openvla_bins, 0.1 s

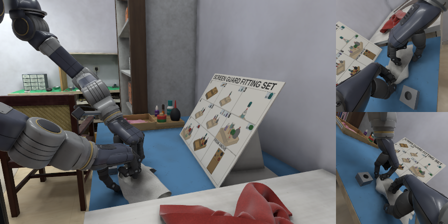R -108 169 535, 25 85 46, 65 -50 57, 36, tips 17 20 124, 24 71 126, 7 71 125, -10 40 66, -21 39 59. L -113 156 625, 3 98 21, -90 -6 43, 0, tips 16 -44 122, 23 -54 125, 6 -53 124, -10 -43 56, -22 -42 51. Base. Camera 310, 0 -97 -23

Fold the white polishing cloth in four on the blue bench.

131 129 124 128 128 128 90 128 128 128 128 128 128 128 128 128 128 128 128 128 128 128 128 128 128 128 128 128 0 128 128 128 128 128 128 128 128 128 128 128 128 128 128 128 128 128 128
